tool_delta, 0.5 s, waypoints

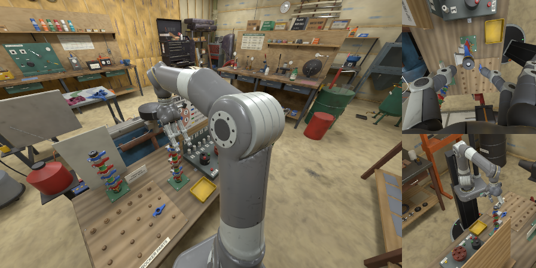R -148 405 525, 0 100 -1, 62 0 -79, 54, tips 0 -40 176, 30 122 160, 0 37 178, -30 122 160. Camera 770, 0 60 80, 100 0 0

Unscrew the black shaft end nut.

R501499535500500500482t500510500i500503497m500489500r500503497
